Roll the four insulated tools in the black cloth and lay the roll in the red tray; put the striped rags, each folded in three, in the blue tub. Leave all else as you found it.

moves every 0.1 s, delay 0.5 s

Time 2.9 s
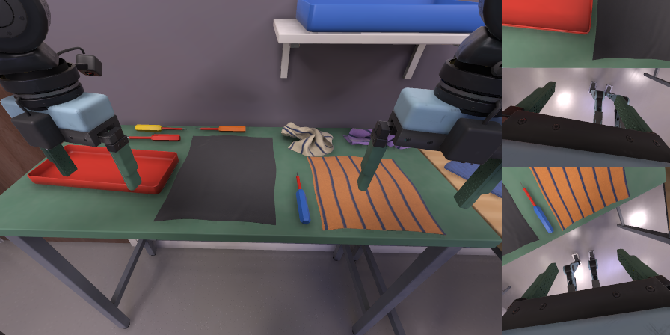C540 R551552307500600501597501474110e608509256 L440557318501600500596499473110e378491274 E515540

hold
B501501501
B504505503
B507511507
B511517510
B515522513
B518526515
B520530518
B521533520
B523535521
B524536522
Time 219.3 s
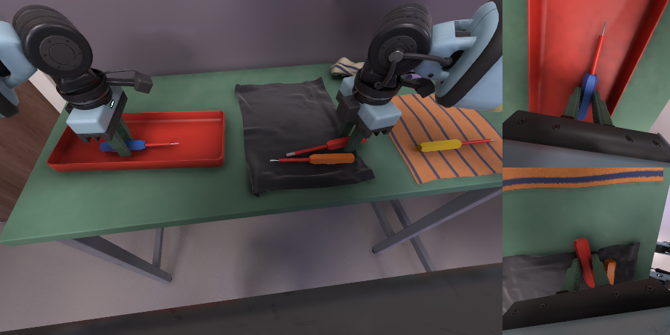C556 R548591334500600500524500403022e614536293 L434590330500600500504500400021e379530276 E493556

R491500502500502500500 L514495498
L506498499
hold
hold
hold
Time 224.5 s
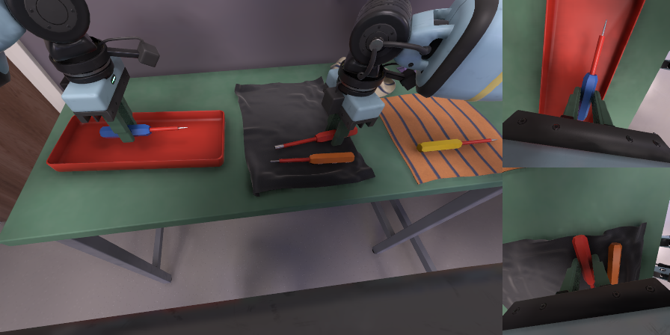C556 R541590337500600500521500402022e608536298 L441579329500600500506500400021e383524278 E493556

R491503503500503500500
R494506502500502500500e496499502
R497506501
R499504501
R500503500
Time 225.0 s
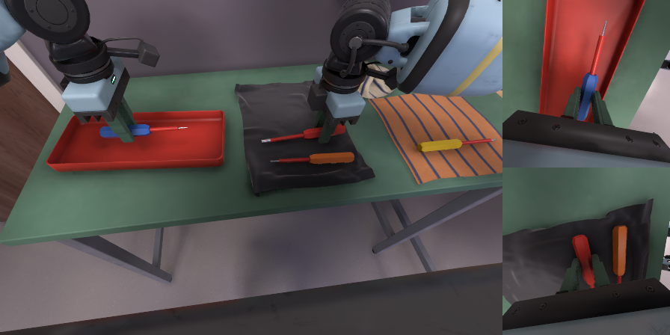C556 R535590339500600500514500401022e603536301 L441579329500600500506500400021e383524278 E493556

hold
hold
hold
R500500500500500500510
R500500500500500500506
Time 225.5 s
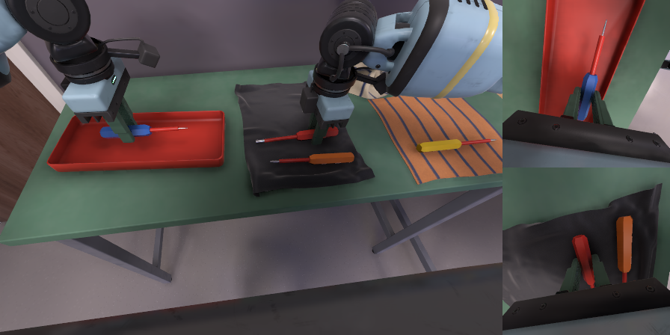C556 R533593340500600500511500401022e600536303 L441579329500600500506500400021e383524279 E493556

hold
hold
R500500500500500500506
hold
hold
hold
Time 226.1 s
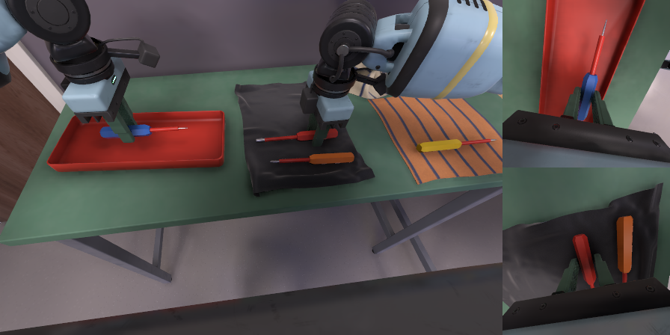C556 R533593339500600500511500401028e600537303 L441579329500600500506500400021e383524279 E493556

R500498500
R500496500
R500492500
R500488500
R501486498
R502487495500501500500
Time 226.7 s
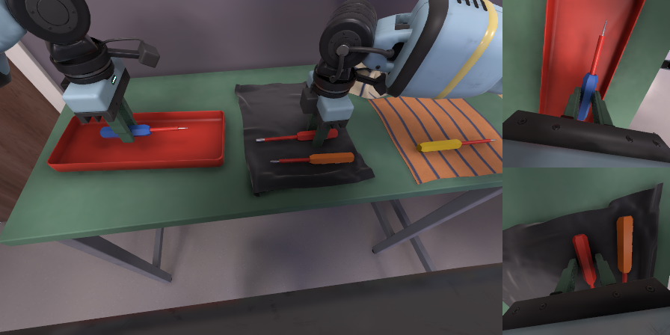C556 R533593339500600500511500401034e600537303 L441579329500600500506500400021e383524279 E493556

R503490491
R503495488500502500500
R504499486500503500500
R504500485
R504500484500502500500
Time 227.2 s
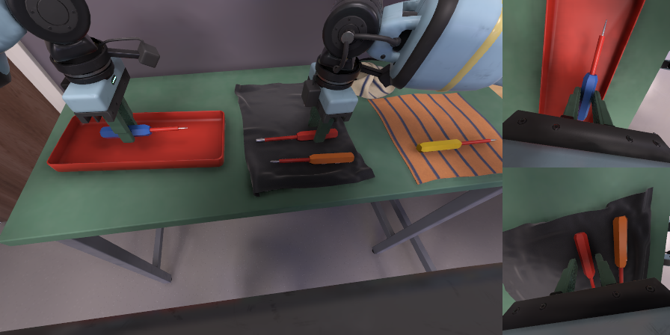C556 R533588339500600500511500401034e601535302 L441579329500600500506500400021e383524278 E493556

R504500484500503500500
R504500485499503500500
R505501485499502500500
R504504487500502500500
R502509491
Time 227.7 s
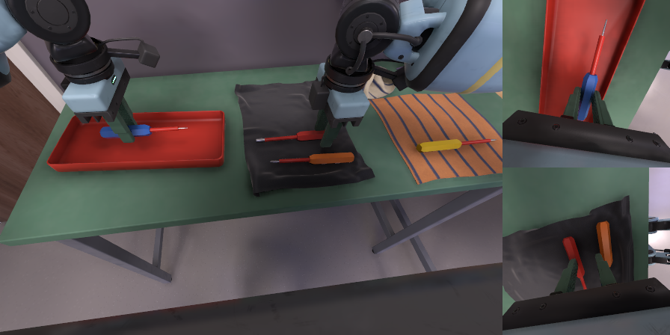C556 R534585333500600500508500400034e604534300 L441579329500600500506500400021e383524279 E493556

R501514495
R501515497e502504499
R501513499e502502499
R500509500
R500505500
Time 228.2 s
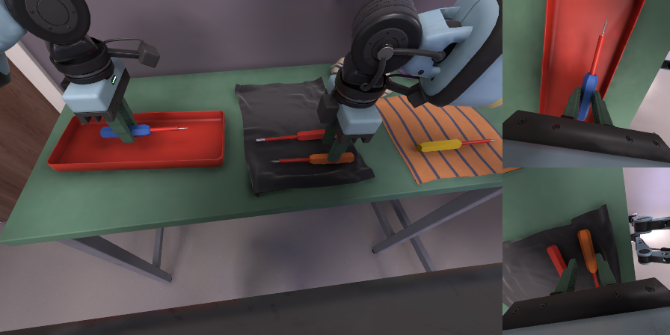C556 R537586325500600500503500400034e609534297 L441579329500600500506500400021e383524279 E493556

hold
R500501500
R500501500500500500496
hold
R500501500500500500496
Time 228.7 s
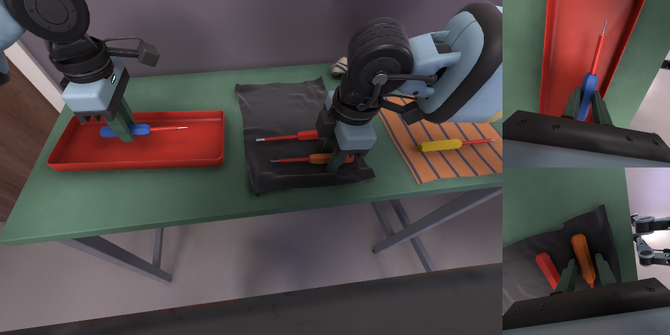C556 R537592323500600500503500400034e610536297 L441579329500600500506500400021e383524278 E493556

hold
R500501500500500500497
hold
R500501500499500500496
hold
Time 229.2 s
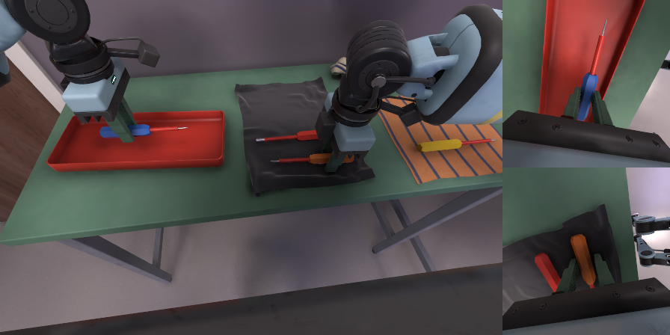C556 R537593323500600500503500400031e610536297 L441579329500600500506500400021e383524279 E493556

R500501500500500500496
hold
hold
hold
hold
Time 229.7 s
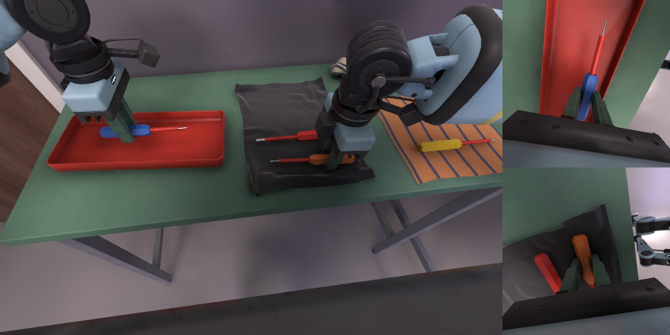C556 R537593323500600500503500400023e610536297 L441579329500600500506500400021e383524279 E493556

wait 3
R500498500
R500495500
R499490501
R499486502
R499485504
R499487507
R498491511501499500500
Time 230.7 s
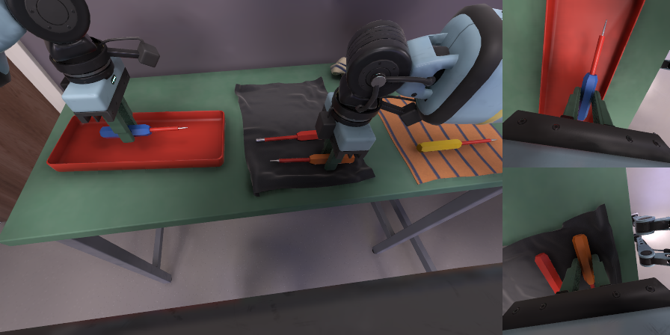C556 R537592323500600500502500400022e610536297 L441579329500600500506500400021e383524278 E493556

R497496515502498500500
R496500517
R496501517501498500500
R496500516502498500500
R496499516
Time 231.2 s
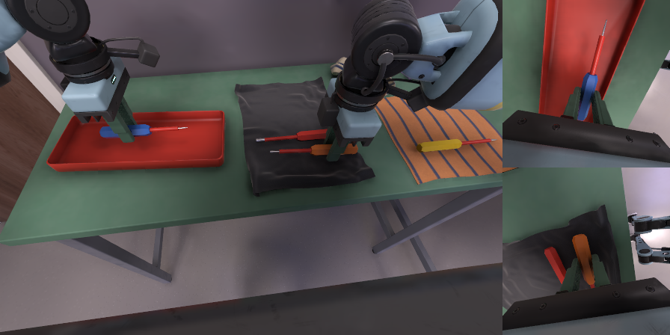C556 R537586325500600500503500400022e609534297 L441579329500600500506500400021e383524279 E493556

R496500516502499500500
R496500517502498500500
R497500517501498500500
R496500516501498501500
R496500516502498501500e494497503
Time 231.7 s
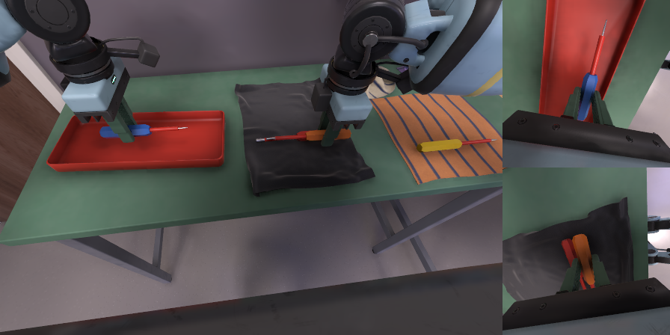C556 R535585333500600503506503400022e605534300 L441579329500600500506500400021e383524278 E493556

R496501516
R497504514500499500500
R498510510498499499500
R499513506497499499500
R500514502497500500500
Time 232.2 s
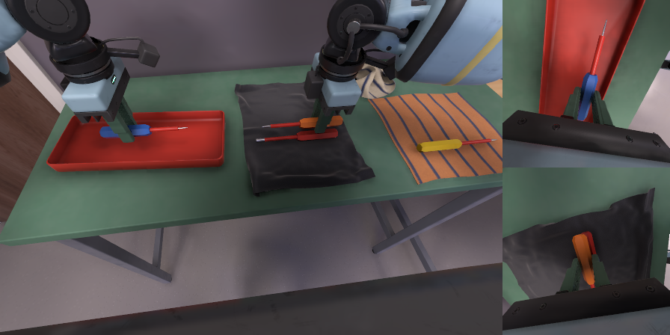C556 R533585342499600505509505401022e601534302 L441579329500600500506500400021e383524278 E493556

R500512500497500500500
R500508500
R500503500
hold
hold
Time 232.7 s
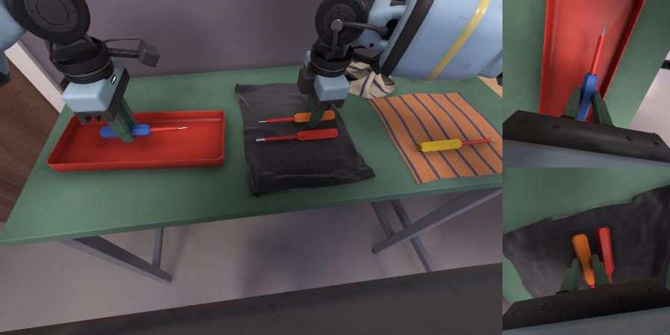C556 R531589349500600503511503401022e596535305 L441579329500600500506500400021e383524278 E493556

R500500500
R500500500499500500510
R500500500499500500506
hold
hold
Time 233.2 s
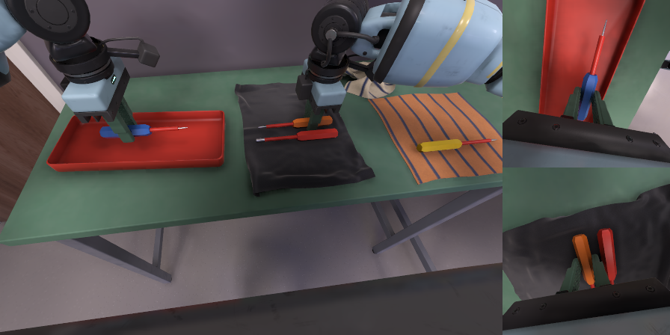C556 R532592349500600501511501401022e595537305 L441579329500600500506500400021e383524278 E493556

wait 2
R500499500
R500495500501500500500
R500490500
R503483499502500500500
R507479498503500500500
R515483496
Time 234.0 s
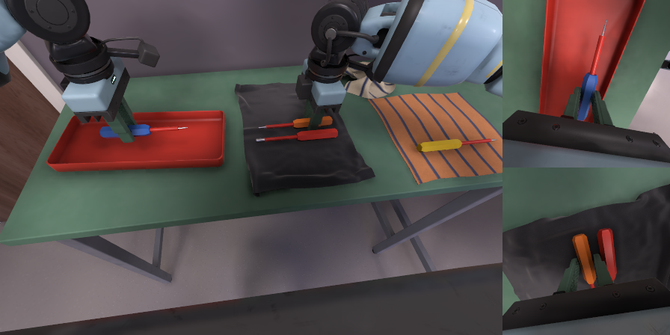C556 R532592349500600500511500401028e595537305 L441579329500600500506500400021e383524278 E493556

R523491495500500500503 L501500500
R528496494 L505500500
R529498494 L511500500
R528498493 L519500500
R528499493499500500500 L525500500500499500500
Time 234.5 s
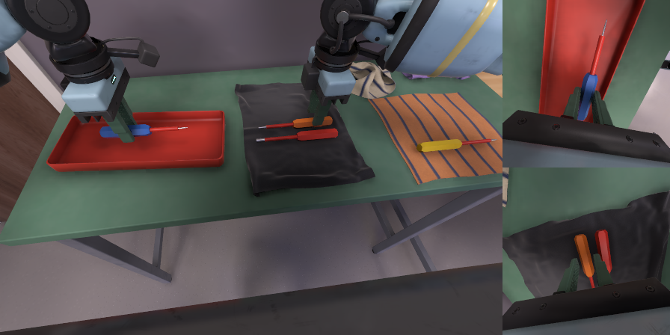C556 R534585348500600503511503401028e597534304 L441579329500600500506500400021e383524278 E493556

R528499494e520496485 L528501499
R528498494499500500503e520497484 L529501499
R528498493 L529501500
R529498493 L530501500500499500500
R529498494 L530500500e520496510
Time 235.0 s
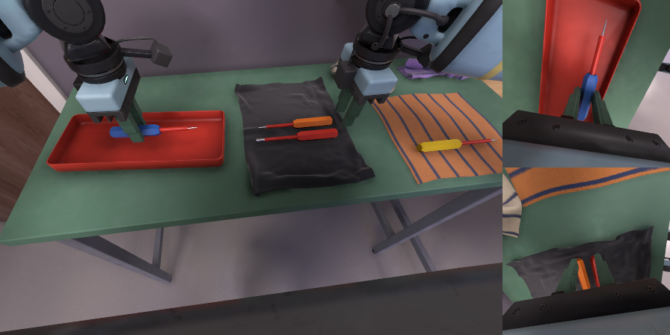C556 R548582345500600503511503401031e609533297 L447579329500600500506500400021e386524281 E493556

R528498494499500500500 L529500500
R528498494 L529500499
R528498494499500500503 L529501499500499500500
R528499493 L529501500
R528498493 L530500500501499499500
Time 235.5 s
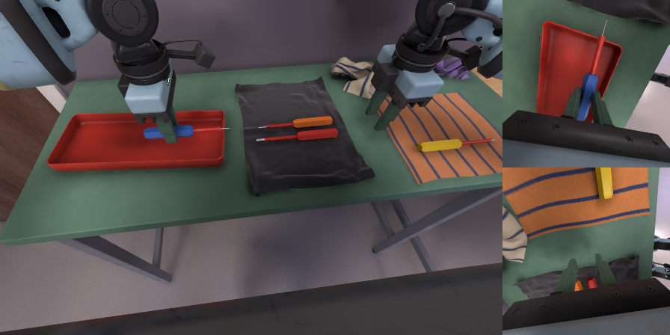C556 R564581341500600502511502401034e620533288 L463579329500600500508500400021e396524287 E493556

R528498494 L530500499e524496507
R528498494 L529500500
R528499494 L529501500500499500500
R528500494499501500503 L529502499
R526502494 L530500499
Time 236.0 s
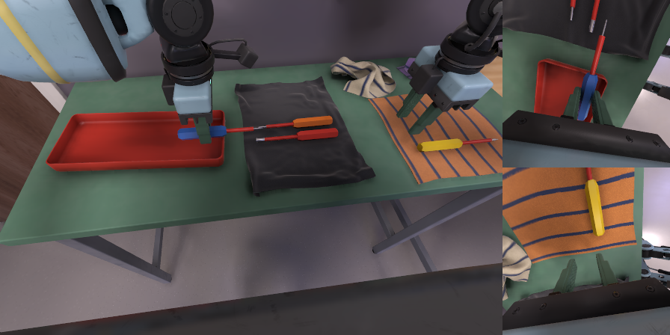C556 R579580337500600501512501401037e628533279 L478579328500600500509500400021e409523293 E493556

R523506494 L530500500
R516509495 L530501500500499500500
R508509497 L529503500
R502506499 L526508500500499500500e526502501
L523514500501498499500
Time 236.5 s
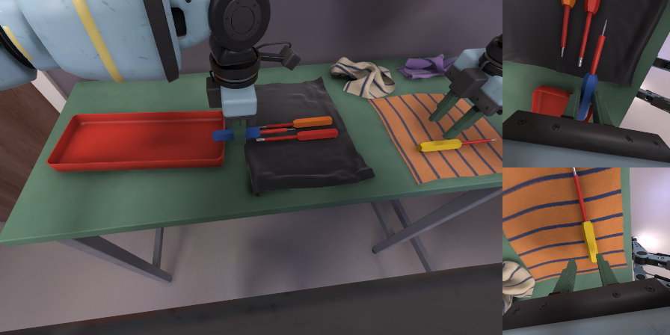C556 R594580334500600500511500401040e634534269 L494580328500600500510500401021e422523296 E493556

L517520500
L510524500
L504520500500500500500
L501513500
L501506500
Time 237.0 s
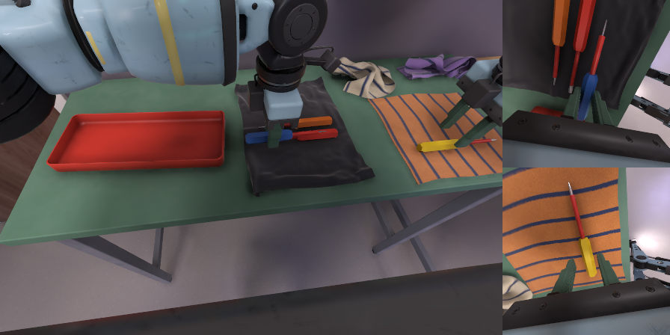C556 R600584332500600500511500401040e637535264 L510582327500600500512500401021e437524298 E493556

hold
L500500500
hold
L500500500500500500506
R500502499 L501499501
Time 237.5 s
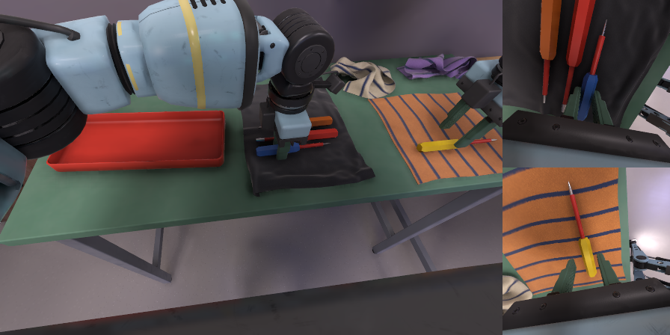C556 R600584332500600500511500401040e637535264 L513592327500600500513500401021e442530298 E493556

R500505499500500500496 L502498501
R500510498 L502499501
R499513498 L502500502
R499514498 L502501501
R500514499 L501501500500500500510
R500511500 L500501500500500500505
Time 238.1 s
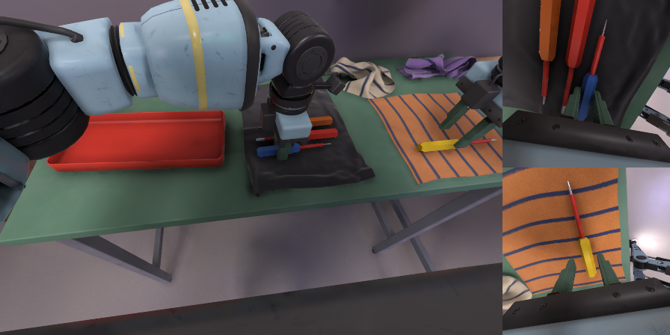C556 R600584332500600500511500401038e637535264 L514592328500600500513500401022e443530298 E493556

R500507500
hold
hold
R500500500500500500496
hold
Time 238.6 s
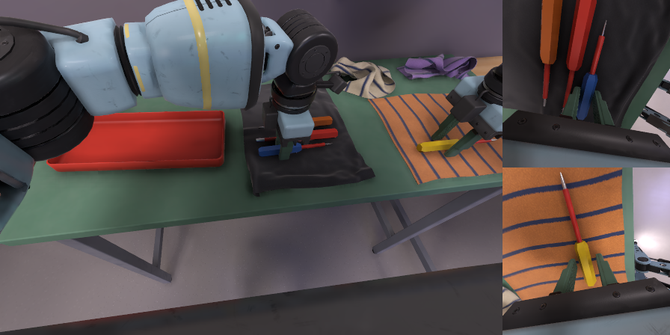C556 R600591331500600500511500401036e637537263 L515592328500600500513500401031e444531298 E493556

hold
R500500500500500500496
hold
hold
R500500500500500500496 L500499500
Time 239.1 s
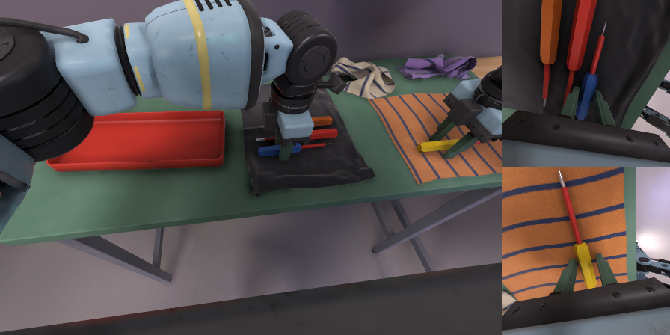C556 R600592331500600500511500401032e637537263 L515592328500600500513500401027e444531298 E493556

L500495499
R500500500500500500496 L499489499
L496482497
R500500500500500500496 L492478494e490483499
Re500496501 L485483489
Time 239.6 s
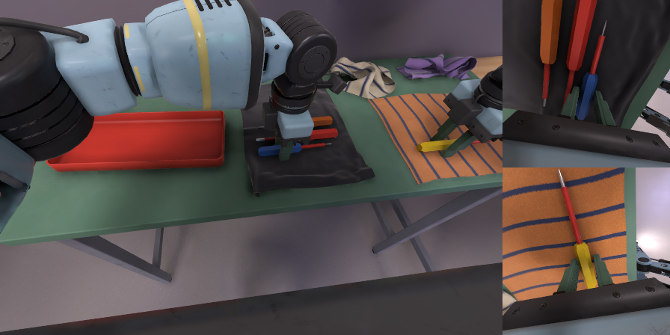C556 R600592331500600500511500401024e637537263 L515592328500600500513500401027e444531298 E493556

L479491485
L475495483
L475496483
L475496483
L475497483500501500500
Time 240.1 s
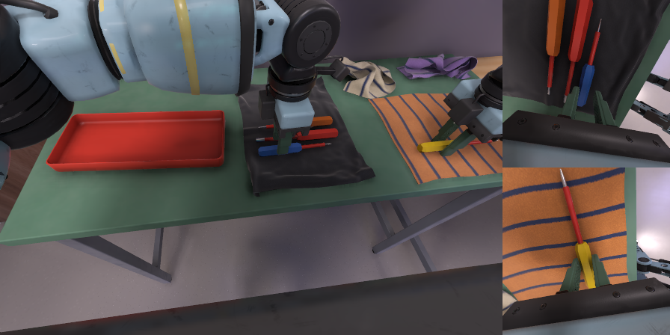C556 R600592331500600500511500401022e637537263 L512584326500600501513500401027e441526298 E493556

L474497482
L475496482
L476496483e474494492
L477497484e478493492
L482498488499501501500
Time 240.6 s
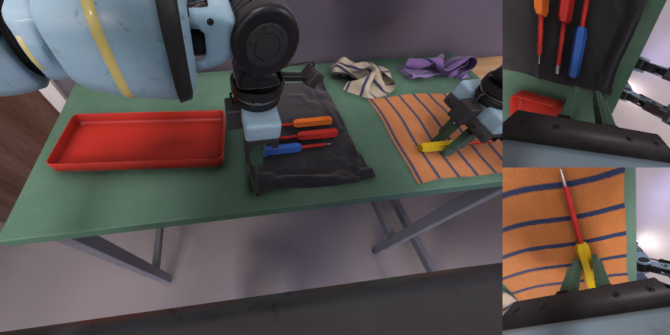C556 R600592331500600500511500401022e637536263 L499581317500600501513501401027e426523297 E493556

L488498492
L494500496
hold
L500500500
hold
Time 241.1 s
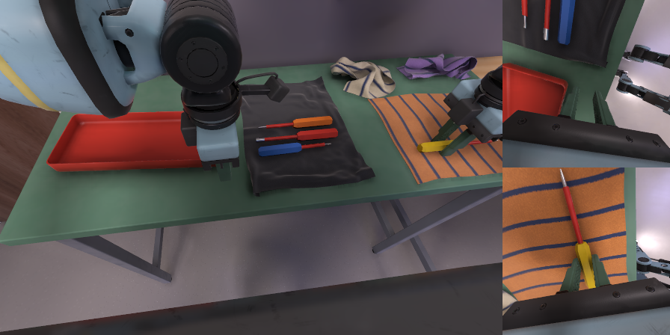C556 R600593331500600500511500401022e637537263 L485580308501600501512501401027e411521293 E493556

R500499500
R500495500
R499489501
R496481501
R492477502
R484481503
R475490503
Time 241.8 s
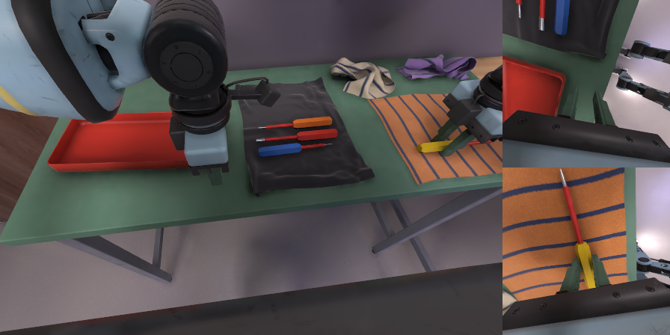C556 R600592331500600500511500401022e637536263 L483580306500600500511500401027e408521292 E493556

R470496503
R470499503
R470500503
R469500503
R469500503
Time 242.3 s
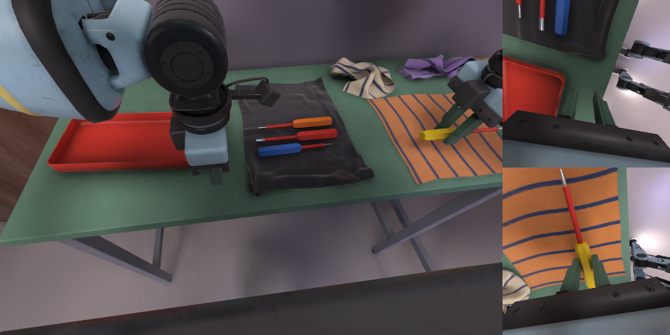C556 R595583332500600500511500401022e636535266 L483580306500600500511500401027e408521292 E493556

R470499503
R470499503
R469499503e485496518
R469500503e484495518
R470499503
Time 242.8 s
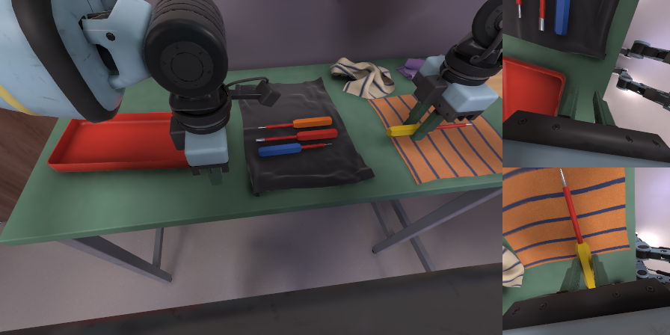C556 R578583334500600500511500401022e630534276 L483580306500600500511500401027e408521292 E493556

R470499503
R470499503
R470500503
R469500503
R469500503
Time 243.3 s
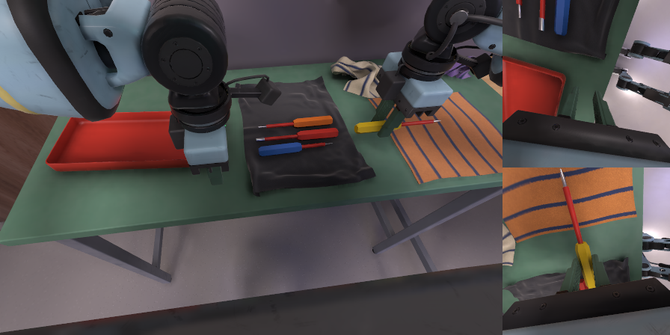C556 R561582335500600500511500401022e622532286 L483579306500600500511500401027e408520292 E493556

R470499503
R470499503
R470500503
R469500503e474494513
R469499503e474496512
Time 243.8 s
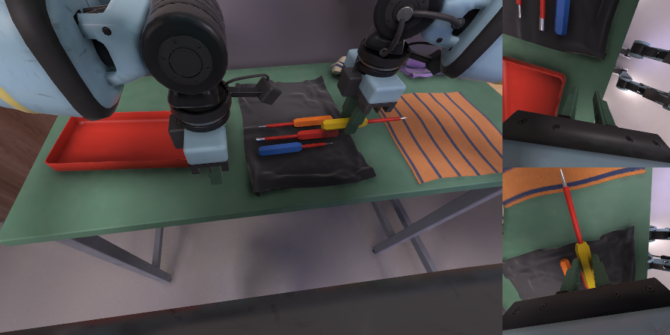C556 R545581337500600500511500401022e611532295 L483579306500600500511500401027e408520292 E493556

R470499503e472498512
R470502503
R471503504501499500500
R474507504
R484509503500500500500
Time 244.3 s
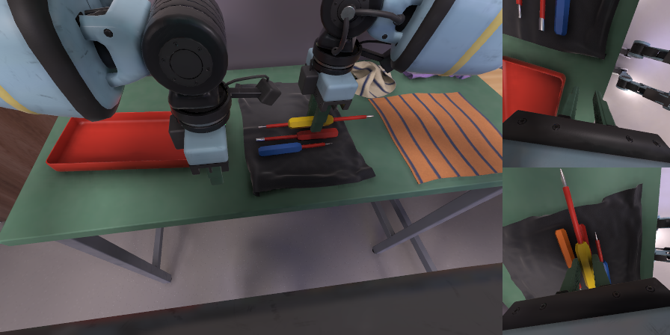C556 R528582339500600500511500401022e598532303 L483579306500600500511500401027e408521292 E493556

R493510501
R498507500
hold
hold
R501502500
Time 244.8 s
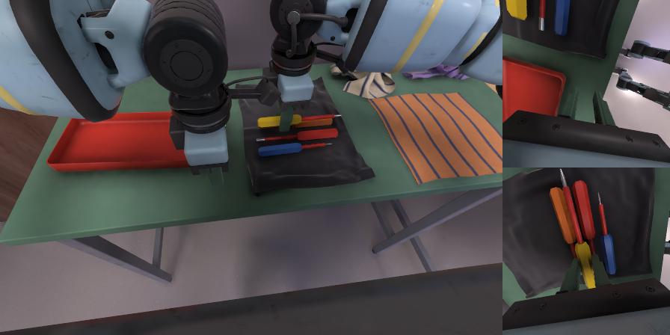C556 R513584341500600500512500401022e584532309 L483579306500600500511500401027e408520292 E493556

R501504501
R500506501
R499506501500500500510
R500503501500500500505
hold
R500500500
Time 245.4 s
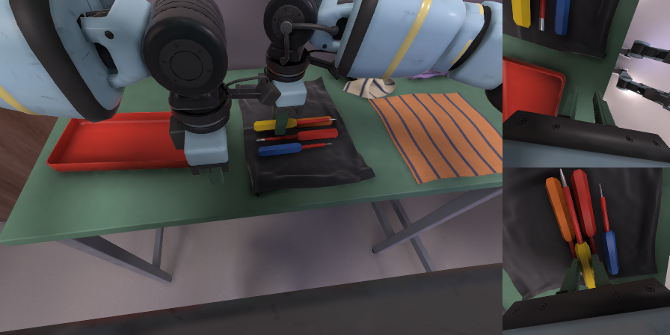C556 R512587341500600500511500401022e583533310 L483579306500600500511500401027e408520292 E493556

hold
hold
hold
hold
R502494500 L502500500
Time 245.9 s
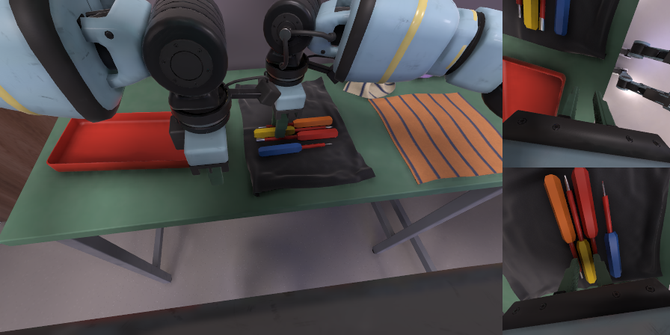C556 R512589342500600500511500401027e582534310 L483579306500600500511500401027e408520292 E493556

R505487499 L505501499
R512481494 L514503499
R519479489 L521505499
R527487484 L520504500
R532497479 L514503501500500500497
R533501477 L510502500
R533501477500500499497 L508501500
R533502477499500499497e534500481 L507501500
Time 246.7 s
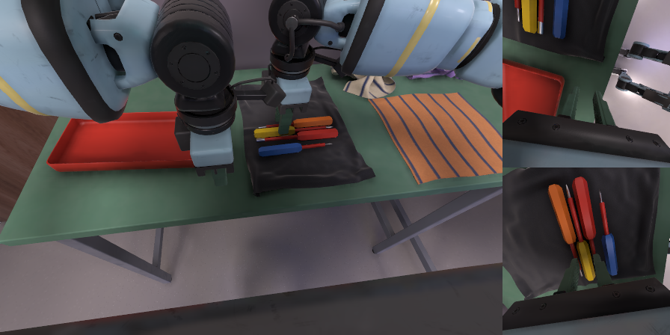C556 R515584341500600500511500401027e585532309 L486580306500600500511500401027e410521293 E493556

R534502477499500500500e535500478 L507502500
R534501477e533500476 L508502500e508499501
R533502477 L509502500e507497501
R529507478 L515506501
R525512480 L521512501
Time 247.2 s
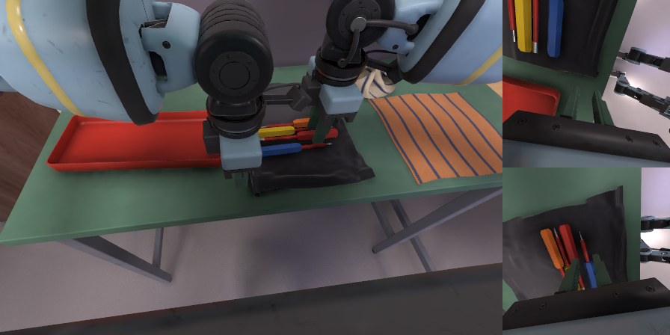C556 R531581330500600501511501401024e602532301 L494582306500600500511500401024e418522295 E493556

R516514486 L518513501
R507513492 L509511500
R501508496 L502506500
R500502499 L500502500
hold
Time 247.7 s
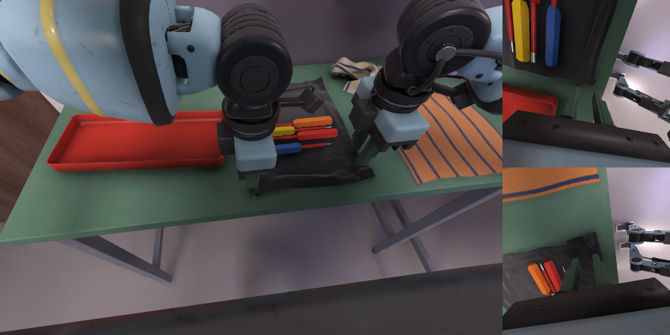C556 R548583317500600500511500401024e620532288 L499583306500600500511500401024e423522296 E493556

hold
R500501500 L500501500
R500503501 L500503500
R500506501 L500506500
R501508501 L500508500
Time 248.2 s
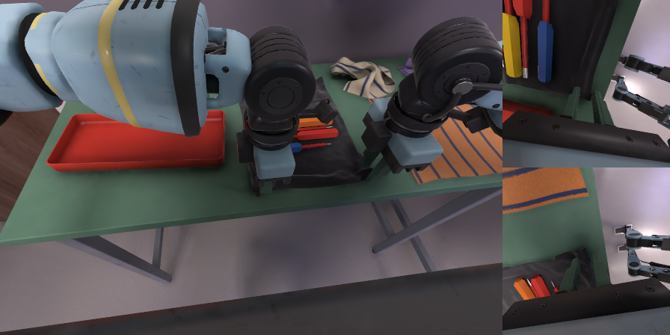C556 R553588313500600500511500401024e624535284 L504588306500600500511500401024e428525297 E493556

R501509501 L500509500
R501508502 L500508500
R500506501 L500506500
R500505500 L500505500
hold
R500502500
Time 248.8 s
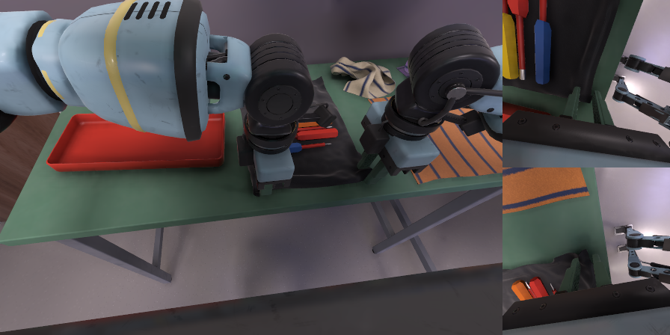C556 R553590313500600500511500401024e624536284 L504590306500600500511500401024e428526298 E493556

hold
hold
R500502500500500500496 L500502500500500500496
hold
hold
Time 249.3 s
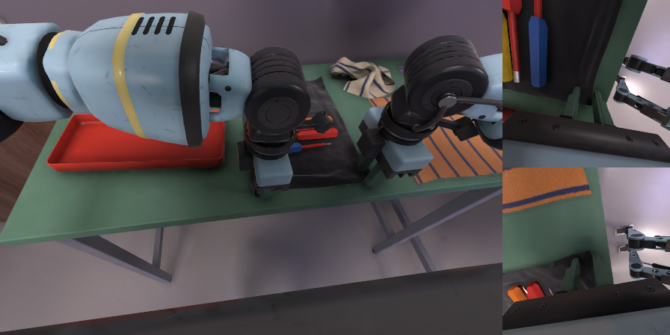C556 R553592314500600500511500401024e624537284 L504593306500600500511500401024e428528298 E493556

hold
R500502499499500500496 L500501500500500500496
hold
R500502499499500500497
hold
R500502499499500500497 L500502501501500500496
hold
